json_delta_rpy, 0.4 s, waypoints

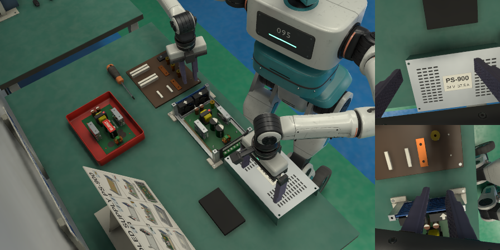R 304 -267 97, 0 0 -100, -85 53 0, 29. L 519 191 167, 0 0 -100, -25 -97 0, 128. Base. Camera 1035 475 1267, -40 -43 -81, -65 75 -8

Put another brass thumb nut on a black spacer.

{"right": {"position": {"x": -13.4, "y": -43.1, "z": -4.4}, "rotation": {"roll": -0.3, "pitch": 0.0, "yaw": 47.5}}, "left": {"position": {"x": 0.0, "y": -0.1, "z": 0.6}, "rotation": {"roll": 0.0, "pitch": -0.1, "yaw": 0.0}}}
